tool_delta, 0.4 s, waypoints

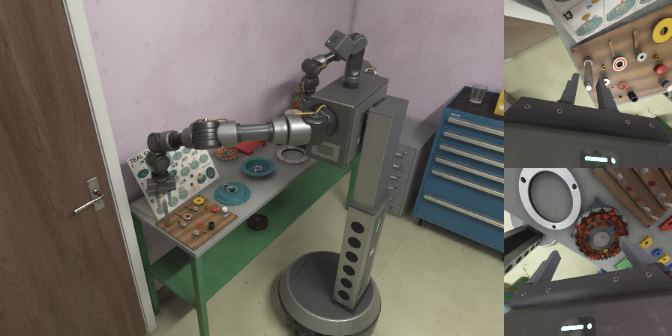R 308 937 1940, 0 100 0, -18 0 98, 110. L -368 1002 1255, 0 100 0, 96 0 27, 33. Base. Camera 1121, 0 55 84, 100 0 0

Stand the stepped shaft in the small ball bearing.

R500500500 L501500555500501499500 B500500499
